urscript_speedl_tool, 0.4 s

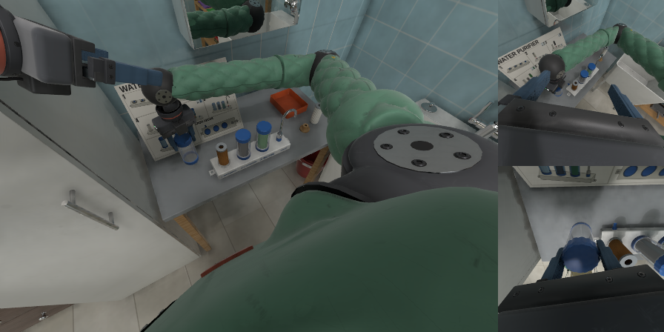R -219 499 425, 0 100 0, 76 0 65, 57. L -190 162 289, 40 59 70, 87 0 -49, 110. Camera 666, 0 84 55, 100 0 0

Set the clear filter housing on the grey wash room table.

speedl(in_tool([0.020, -0.025, 0.112, 0.00, -0.02, 0.04]), a=5) # right
rq_move(146) # right
speedl(in_tool([0.000, 0.000, 0.000, 0.00, 0.00, 0.00]), a=5) # left
rq_move(0) # left
